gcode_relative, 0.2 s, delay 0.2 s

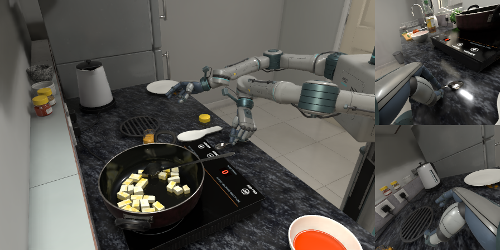R 769 -186 107, 71 53 -46, 60 -80 0, 72, tips 15 4 122, 24 91 122, 6 91 123, -8 31 78, -18 32 71. L 545 40 22, 42 11 -90, 26 -96 0, 0, tips 16 -41 122, 16 -59 121, 6 -35 80, -8 -29 71, -17 -31 63. Camera 720 883 592, 0 -86 -50, -100 2 -3

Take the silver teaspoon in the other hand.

T1 G91 G1 X0.0 Y0.0 Z0.0 A0.0 B0.0 C0.0 S71.4
T2 G91 G1 X0.0 Y-0.1 Z2.4 A0.0 B0.0 C0.0 S0.3
